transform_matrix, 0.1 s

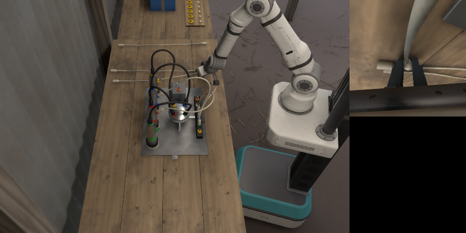R 545 -135 867, 38 -40 -84, 71 70 -2, 14. Base. Camera 332 1122 2057, 18 -61 -77, -96 -28 0
matrix: -0.590 0.715 0.375 0.545 0.591 0.699 -0.402 -0.135 -0.549 -0.015 -0.835 0.867; gripper: 0.014
base: 0.000 0.000 0.000

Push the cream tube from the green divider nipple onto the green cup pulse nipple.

matrix: -0.598 0.703 0.386 0.543 0.572 0.711 -0.409 -0.133 -0.562 -0.024 -0.827 0.893; gripper: 0.000
